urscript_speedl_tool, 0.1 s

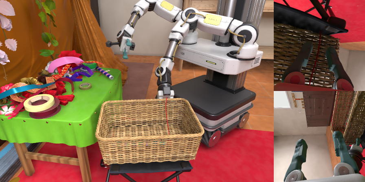R -49 266 918, 13 9 -99, -28 96 5, 50. L 132 499 761, 4 62 -79, 100 0 5, 26. Camera 847, -1 46 89, 100 1 0

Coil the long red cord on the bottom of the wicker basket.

speedl(in_tool([0.000, 0.000, 0.000, 0.00, 0.00, 0.00]), a=5) # right
rq_move(79) # right
speedl(in_tool([0.001, 0.001, -0.003, 0.00, 0.00, 0.00]), a=5) # left
rq_move(255) # left
